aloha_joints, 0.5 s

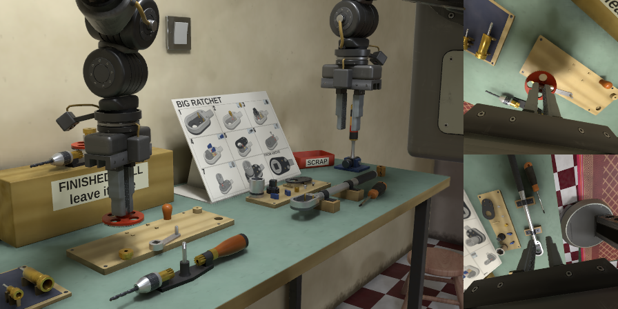R joints 118 42 -118 128 -71 10 83, 444 -285 890, 0 0 -100, -100 0 0, 22. L joints 102 18 -121 88 -63 11 -2, 585 183 797, 1 0 -100, 31 -95 1, 11. Torso joints 633. Camera -28 627 1033, 64 -74 -20, -76 -65 0
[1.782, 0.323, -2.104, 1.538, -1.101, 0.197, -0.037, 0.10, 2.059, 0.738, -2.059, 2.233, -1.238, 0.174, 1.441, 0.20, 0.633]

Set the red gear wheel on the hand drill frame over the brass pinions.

[1.819, 0.384, -2.056, 2.015, -1.119, 0.032, 0.040, 0.00, 2.058, 0.738, -2.060, 2.233, -1.238, 0.173, 1.441, 0.20, 0.634]
